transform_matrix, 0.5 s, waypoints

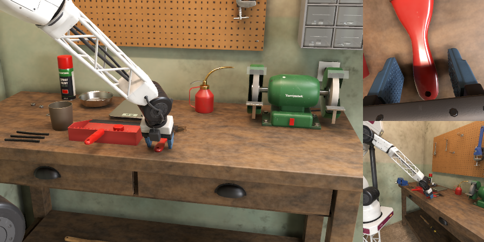R 602 203 21, 32 32 -89, 71 -71 0, 60. Camera -22 -847 551, 52 78 -35, 83 -56 0
matrix: 0.632 0.708 0.315 0.602 0.632 -0.706 0.319 0.203 0.449 -0.003 -0.894 0.021; gripper: 0.060

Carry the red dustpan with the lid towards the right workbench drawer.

matrix: 0.639 0.708 0.301 0.566 0.648 -0.706 0.284 0.193 0.414 0.013 -0.910 0.080
